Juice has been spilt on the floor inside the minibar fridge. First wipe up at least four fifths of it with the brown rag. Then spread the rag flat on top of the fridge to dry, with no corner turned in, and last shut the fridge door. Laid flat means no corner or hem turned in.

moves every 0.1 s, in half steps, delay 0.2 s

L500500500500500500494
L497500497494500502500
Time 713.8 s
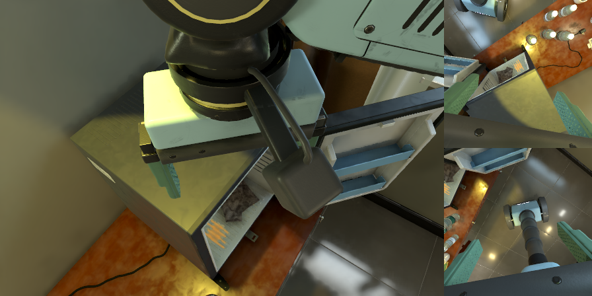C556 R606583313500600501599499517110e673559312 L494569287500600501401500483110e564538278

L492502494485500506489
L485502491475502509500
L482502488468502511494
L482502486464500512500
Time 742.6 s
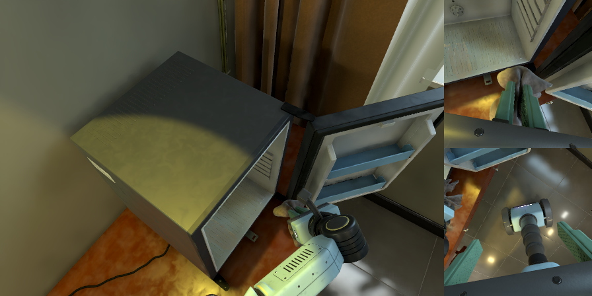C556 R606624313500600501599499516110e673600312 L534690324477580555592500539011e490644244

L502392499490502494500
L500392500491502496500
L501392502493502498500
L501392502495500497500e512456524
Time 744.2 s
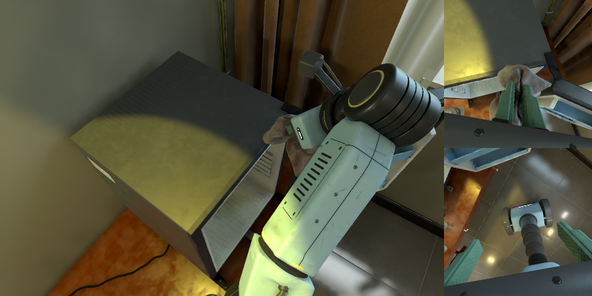C556 R606624313500600501599499516110e673600312 L520608334473580553589501545011e500607254

L413492571514488507500
L414500572512490507500
L416508572510490508500
L418510571510490508500
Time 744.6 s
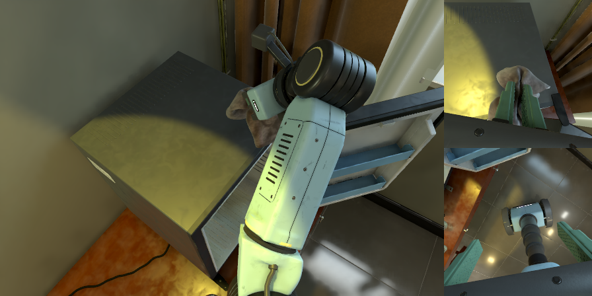C556 R606624313500600501599499516110e673600312 L503605349464573558586501552011e502607258

L422514566510490506500
L445526541509494504500
L474542513505496505500
L497552488
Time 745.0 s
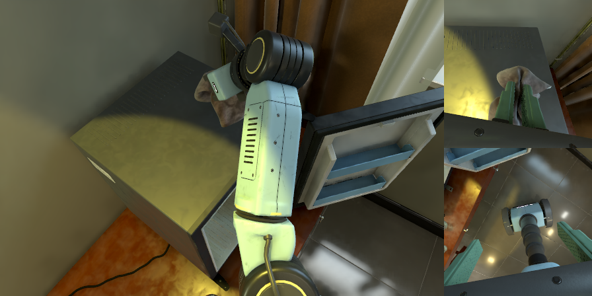C556 R606624313500600501599499516110e673600312 L486607363459569560582500557011e506608265

L511558479502496499500
L511552480
L510540485
L506522490
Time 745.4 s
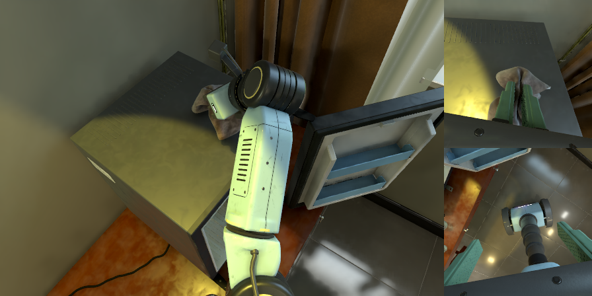C556 R606624313500600501599499516110e673600312 L486618361456566561581500558011e501614261

hold
hold
hold
hold
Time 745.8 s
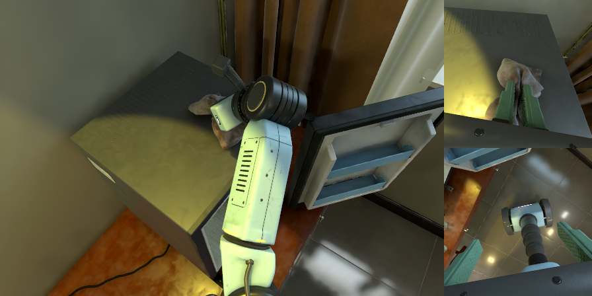C556 R606624313500600501599499516110e673600312 L487622359457567561581500558011e498617259

L500500500
hold
L500516500
L500538500
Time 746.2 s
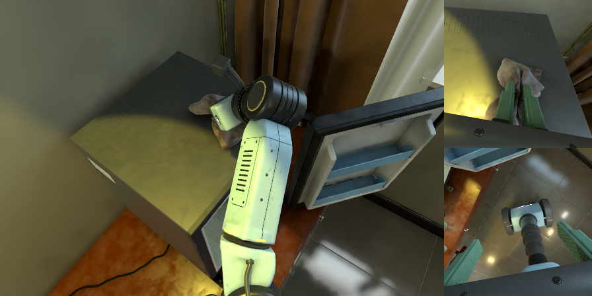C556 R606624313500600501599499516110e673600312 L487622359457567561581500558011e499617259

L498544501
L498536501
L500528500500498500500
L502528499
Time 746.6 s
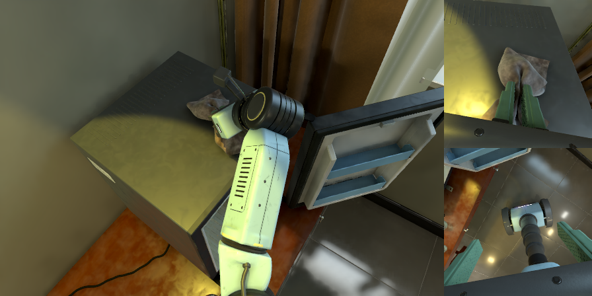C556 R606624313500600501599499516110e673600312 L487629359457567561581500558011e497620257

L500520500
hold
hold
L499502502500498500500
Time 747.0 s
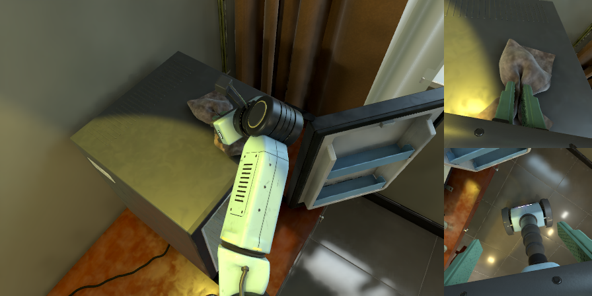C556 R606624313500600501599499516110e673600312 L487633359456566561581500558011e496622257

hold
L500502500
hold
hold
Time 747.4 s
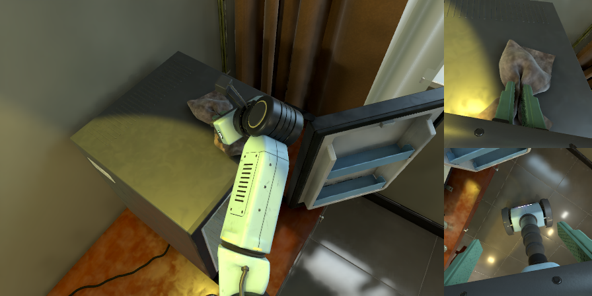C556 R606624313500600501599499516110e673600312 L487633359456566561581500559011e496622257

hold
L500500500
hold
hold
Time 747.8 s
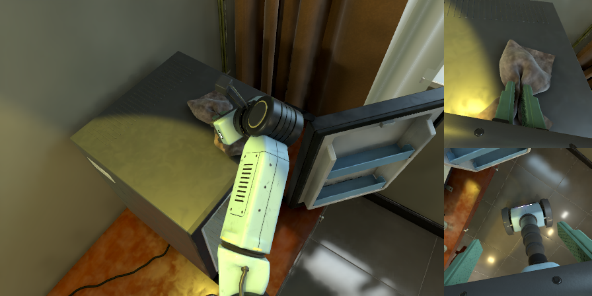C556 R606624313500600501599499516110e673600312 L487633359456566561581500559011e496622256

hold
L500500500
hold
hold
